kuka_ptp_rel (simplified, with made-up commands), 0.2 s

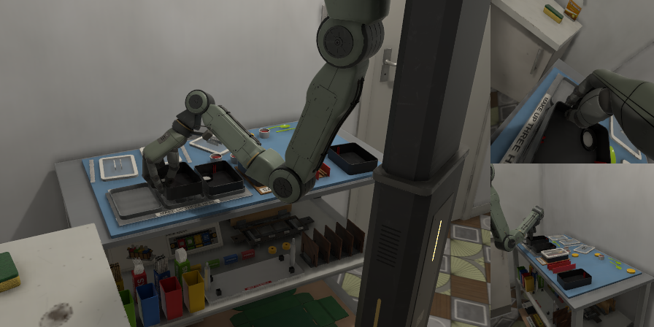R joints -3 12 110 33 -98 -46, 554 148 896, 1 3 -100, 48 88 3, 0, tips 19 46 148, 31 62 150, 8 64 150, -14 51 67. Torso joints 648. Base. Camera -414 986 1599, 55 -70 -45, -78 -62 1

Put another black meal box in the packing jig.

PTP_REL {A1 0.35, A2 -0.96, A3 -0.17, A4 0.43, A5 1.93, A6 0.53}
